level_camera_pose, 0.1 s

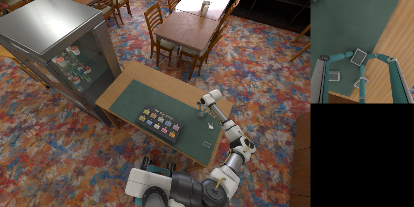R 416 1104 508, 0 100 0, 59 0 81, 47, tips 0 -42 200, 21 12 200, -21 12 199. Base. Camera 1128, 0 88 48, 100 1 0
R604776377500600500559500581047t500500500i500500500m500500500 B500500500

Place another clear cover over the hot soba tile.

R604776377500600500559500581024t500511500i493496500m506496501
